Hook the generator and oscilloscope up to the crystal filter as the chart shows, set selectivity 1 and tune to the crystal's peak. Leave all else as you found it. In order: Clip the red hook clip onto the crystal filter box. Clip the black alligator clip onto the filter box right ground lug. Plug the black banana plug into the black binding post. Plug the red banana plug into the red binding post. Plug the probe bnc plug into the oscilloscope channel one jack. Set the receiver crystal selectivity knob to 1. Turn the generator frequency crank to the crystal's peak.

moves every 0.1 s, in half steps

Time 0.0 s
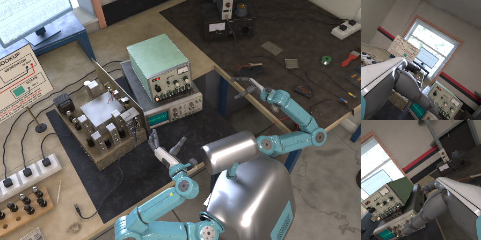C553 R552786510402521498497497600096t515488623i521606624m504606625e647828466 L475749416516512598597517483096t515512623i521394624m504394625e437785337

hold
R500498500 L500496500
R502490498e499498508 L502490498e503494508
R502480498e497490512 L504480498e501488510
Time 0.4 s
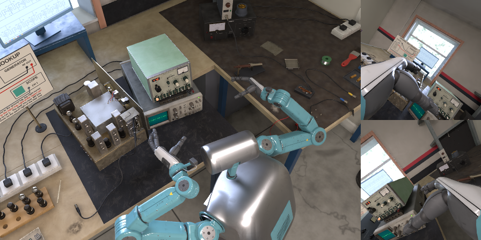C553 R552784510402521498497497600096t515488623i521606624m504606625e647828467 L476747416516511598597517483096t515512623i521394624m504394625e437784338

R504470498e499482516 L504470498e505482510
R504464500e498476520 L504464498e505478508
R500456500500500502500e498468522 L502456498500500502500e509472507
R500448500e498460524 L502448500e510466505
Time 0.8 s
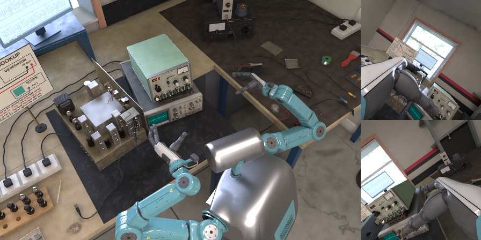C553 R552775510402520498497497600096t515488623i521606624m504606625e646823471 L476738415516511598597518483096t515512623i521394624m504394625e439779339

R502450498e500458520 L502450500e510466503
R500460500e501462514 L500460500e508472499
R500468500e501468510 L500466500e506476500
R500470500e501470508 L500470500e506476500
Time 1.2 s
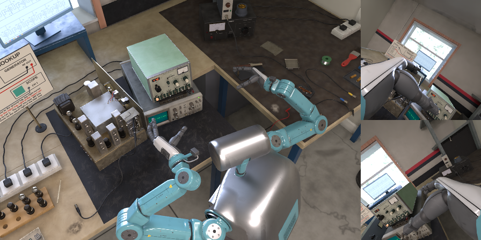C553 R553767510402521498497497600096t515488623i521606624m504606625e646815474 L477729415516511598597518482096t515512623i521394624m504394625e441773340

R500468500e500468506 L500468500e508478497
R500458498e501460510 L500460500e510470497
R500456498e501460510 L500458500e510468497
R500458500e501458508 L500458500e510468497
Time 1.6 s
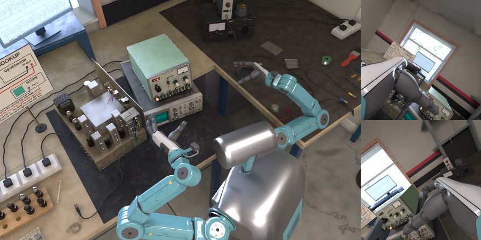C553 R553758509402520498497497600096t515488623i521606624m504606625e646807476 L477721415516512598597518482096t515512623i521394624m504394625e443767339

R500456502e501456508 L500456500e510468497
R500456502e501456508 L500456500e510466497
R500458500e500458506 L498458500e510468497
R500454500e499456508 L498454500e510466501
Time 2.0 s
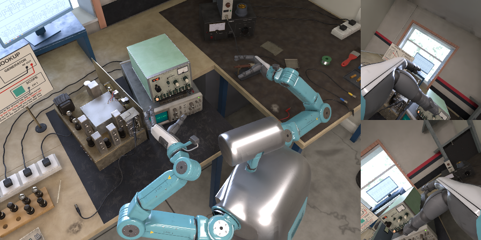C553 R553749510402520498497497600096t515488623i521606624m504606625e647798478 L476711415516512598597518482096t515512623i521394624m504394625e445760339

R500452500e499454508 L500452500e510464501
R500454500e499454508 L500456500e510466499
R498464500e500462504 L498464502e508472499
R498464500e498464504 L498464502e508472501
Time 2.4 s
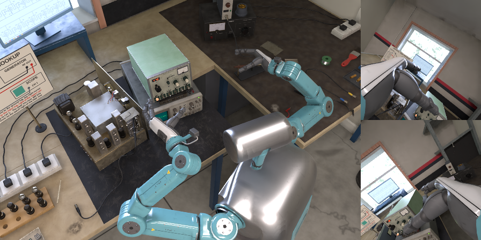C553 R552740510402521498497497600096t515488623i521606624m504606625e646788479 L476702416516512598597518482096t515512623i521394624m504394625e447753339

R500458500e498458504 L498458500e510468501
R500458500e498458504 L500456500e508466501
R498460502e498458504 L500458500e510468501
R498460502e498460504 L498462502e508470503
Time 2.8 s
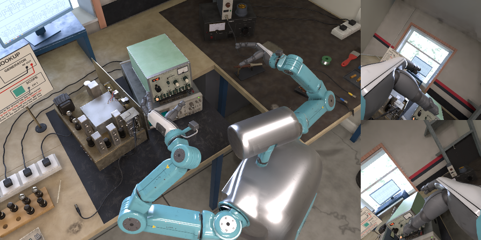C553 R552730510402520498497497600096t515488623i521606624m504606625e646780480 L476693415516511598597518483096t515512623i521394624m504394625e449746339

R500460500e496462504 L498462502500500498500e508472503
R500458500500500498500e494460506 L498460502e508470505
R498460500e494460504 L498460500e508470505
R498466500e498466500 L498466500e506476506
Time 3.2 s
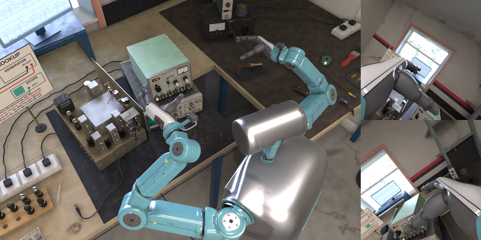C553 R552722510402521498497497600096t515488623i521606624m504606625e645771481 L476685416516511598597517482096t515512623i521394624m504394625e451739340

R498476502e496478500 L498476502e507482508
R498484502e492490505 L498484502e505492512
Re489500507 Le503500514
hold
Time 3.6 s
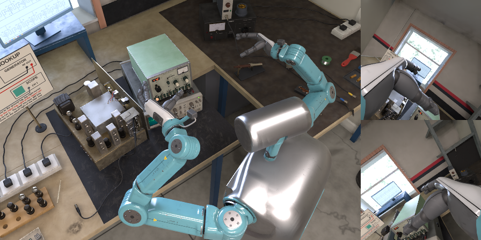C553 R552719510402521498497497600096t515488623i521606624m504606625e644768482 L475682416516512598597517482096t515512623i521394624m504394625e452737342

L500498500
hold
hold
hold
B500506497
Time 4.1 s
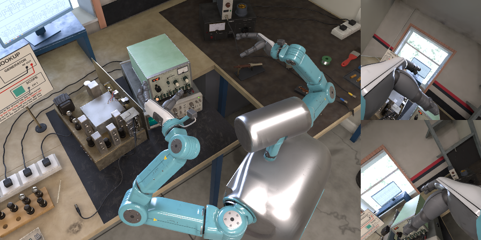C553 R552719510402521498497497600096t515488623i521606624m504606625e644769482 L475682416516511598597517482096t515512623i521394624m504394625e452738342

B501518492
B501533486
B502545481
B503553478
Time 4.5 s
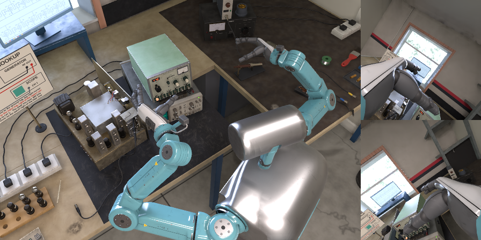C553 R549719501402521502501497600096t515488623i521606624m504606625e640769469 L469682410519512597596517479096t515512623i521394624m504394625e442737337

B503557476
B503557476
L500500500 B502552477
B502543481
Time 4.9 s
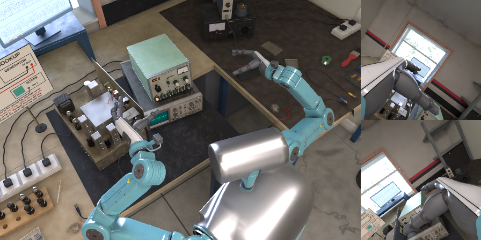C553 R542719482403521509509497600096t515488623i521606624m504606625e631769444 L456682397527511596594517472096t515512623i521394624m504394625e424737327

B501531486
B501517492
hold
hold
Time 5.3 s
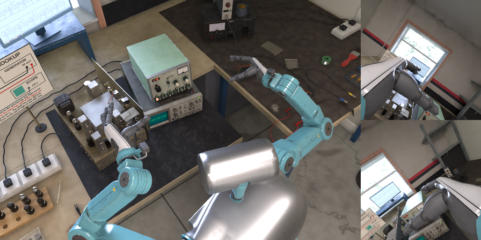C553 R540719476403521512512497599096t515488623i521606624m504606625e627769435 L451682393530511595593517469096t515512623i521394624m504394625e417737324

hold
hold
hold
hold
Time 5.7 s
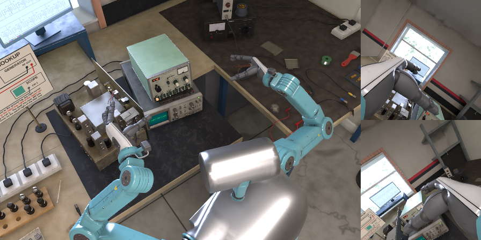C553 R540719476403521512511497599096t515488623i521606624m504606625e627769436 L451682394529511595593517469096t515512623i521394624m504394625e418737324

hold
hold
Ri499500500m500495500
Ri497500500m500471496
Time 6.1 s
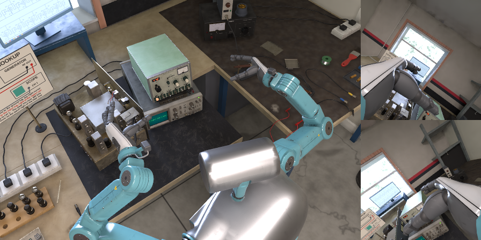C553 R540719476403521512511497599096t515488623i521606624m504605625e627769436 L452682394529511595593517469096t515512623i521394624m504394625e418737324

Ri495500500m501447477
Rm502449460
Ri497500500m502471456
Rm501490473
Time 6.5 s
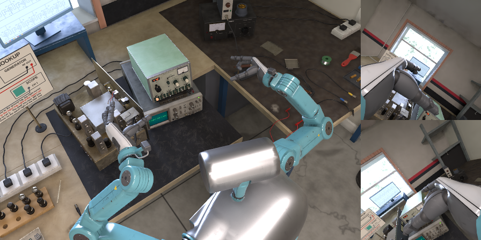C553 R540719476403521512512497599072t515488623i516604624m506546586e627769436 L452682394529511595593517469096t515512623i521394624m504394625e418737324

Rm500499490
Rm500499497
hold
Li499500500m500505500
Li497500500m500529496
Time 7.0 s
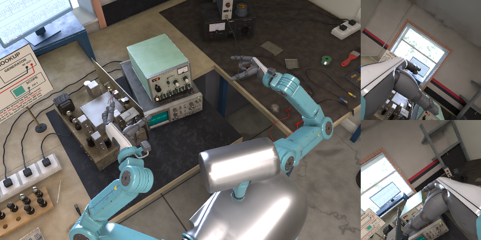C553 R540719476403521512512497599071t515488623i515605624m506543575e627769436 L452682394529511595593517469096t515512623i521394624m504395625e418737324

Li496500500m501553477
Li495500500m502551460
Lm501529456
hold
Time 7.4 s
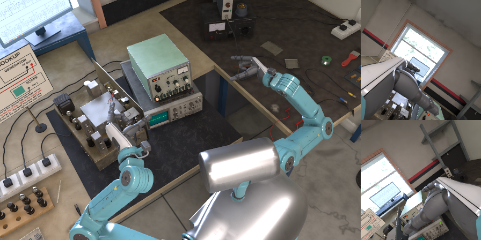C553 R540719476403521512511497599071t515488623i515605624m506543575e627768436 L452682394529511595593517469072t515512623i516395624m506455586e418737324

Lm500501490
Lm500501497
hold
hold
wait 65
